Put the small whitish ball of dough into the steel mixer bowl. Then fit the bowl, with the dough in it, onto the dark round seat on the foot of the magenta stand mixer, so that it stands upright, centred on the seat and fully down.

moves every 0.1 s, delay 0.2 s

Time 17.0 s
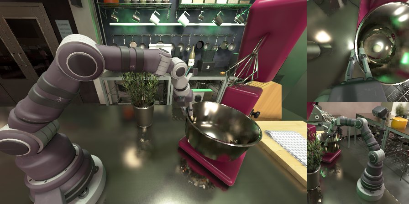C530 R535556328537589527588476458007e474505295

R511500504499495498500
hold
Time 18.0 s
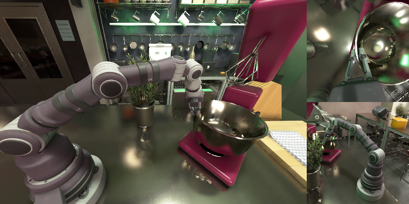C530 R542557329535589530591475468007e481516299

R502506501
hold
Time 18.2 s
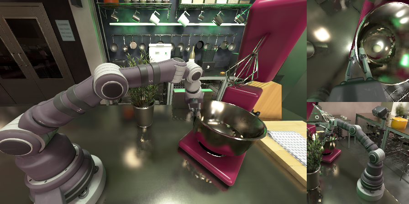C530 R542558330535589530591475468007e481516299

R501501500
hold
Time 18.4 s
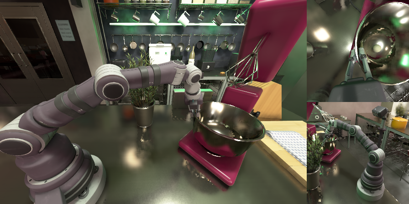C530 R542560330535589530591475468007e481517299

hold
R501499500499500498500
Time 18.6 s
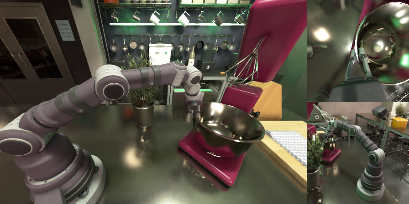C530 R542560330535589530591475468007e481517299

hold
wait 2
R501500500500500500535
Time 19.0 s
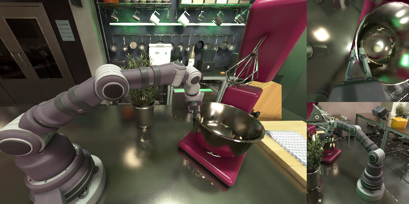C530 R542560330535589530591474468007e481517299

hold
hold
hold
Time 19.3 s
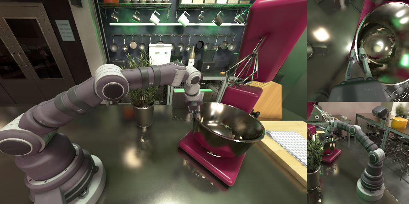C530 R542560330535589530591475468007e481517299

hold
hold
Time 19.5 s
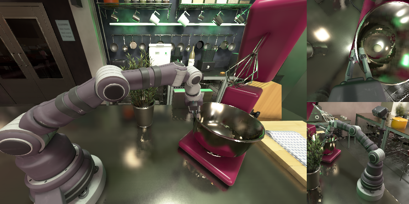C530 R542560330534589530591475468007e482517299

hold
hold
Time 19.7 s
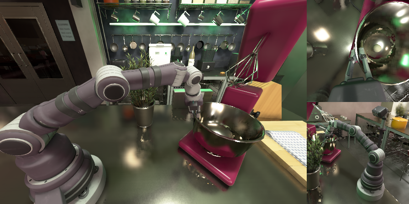C530 R543560330535589530591475468009e482517299

hold
hold
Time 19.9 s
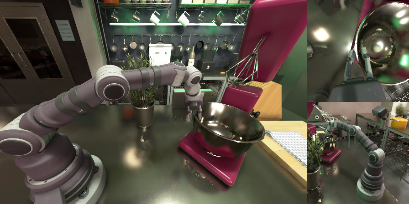C530 R543560330535589530591475468023e481517299

hold
hold
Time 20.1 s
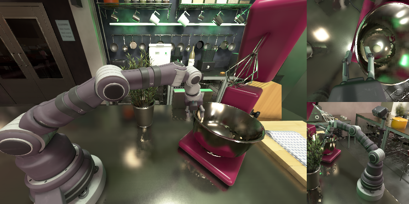C530 R543560330535589530591474468041e481517299

R499498500
R497491498
R494481495
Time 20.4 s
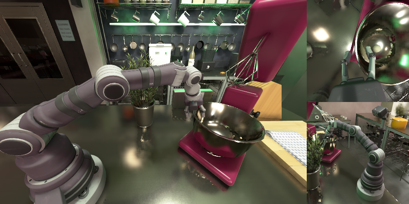C530 R543560330535589530591474468042e481517299

R489467491
R483457488
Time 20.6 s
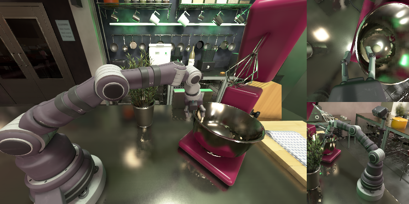C530 R542560330535589530591474468042e481516299

R476451484
R470450482
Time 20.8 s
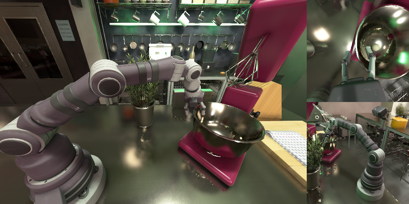C530 R541555329535589530591474468042e480513298

R468454481
R469460483
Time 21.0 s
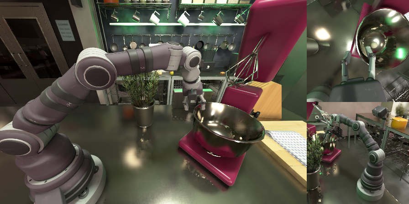C530 R539549327535589530591474468042e476508296

R475470486
R482479490
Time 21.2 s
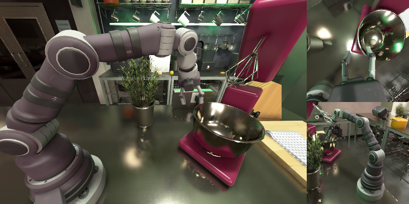C530 R534541324536589530591474468042e471502293

R490488495
hold
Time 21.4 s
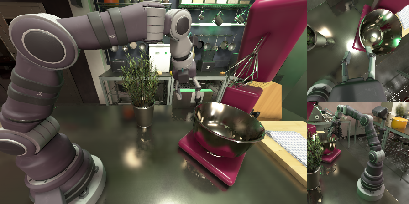C530 R528533321536589530591474468042e467499291

hold
hold
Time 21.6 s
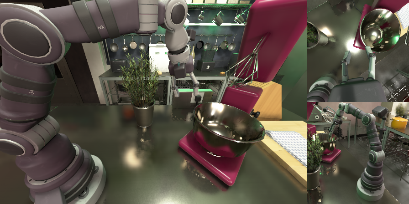C530 R526531320536589530591474468042e465497290

hold
hold
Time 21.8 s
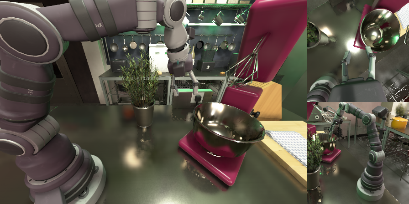C530 R525530320535589530591474468042e465497290

hold
hold
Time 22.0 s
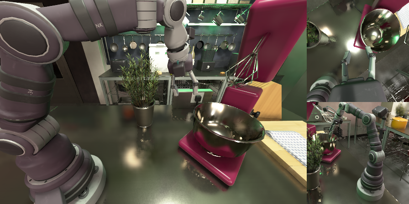C530 R525530320535589530591474468042e465497290

hold
hold
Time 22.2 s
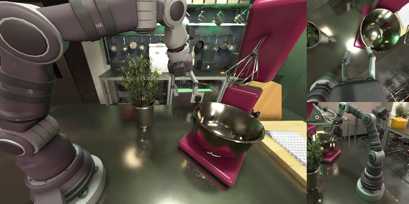C530 R525530320535589530591474468042e465497290

hold
hold
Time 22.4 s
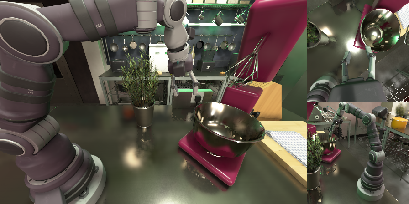C530 R525530320535589530591474468042e465497290

done
